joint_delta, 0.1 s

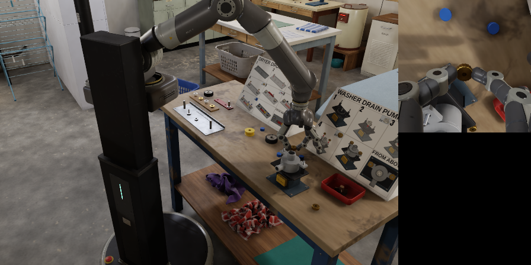R joints 77 53 13 90 -29 45 -8, 293 -556 104, 0 0 -100, 52 -86 0, 18, tips 0 -23 175, 30 94 176, 0 19 177, -30 95 176. Torso joints 924. Base. Camera -867 -898 866, 70 49 -51, 56 -83 -2

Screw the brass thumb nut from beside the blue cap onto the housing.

R556453551533454532321485t500515494i500500500m500477490r500500500
